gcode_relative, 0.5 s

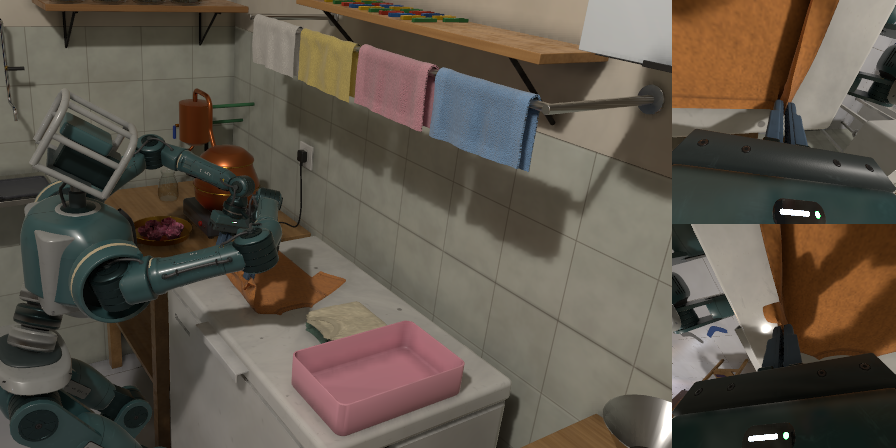R 429 -101 74, -23 -1 -97, 97 1 -23, 3. L 441 123 36, -31 0 -95, -95 0 31, 5. Base. Camera -292 -1583 927, 51 77 -39, 85 -52 8

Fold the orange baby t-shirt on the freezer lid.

T1 G91 G1 X53.0 Y1.4 Z-1.9 A0.0 B6.4 C0.0 S0.0
T2 G91 G1 X19.6 Y0.3 Z0.0 A0.0 B8.3 C0.0 S6.5
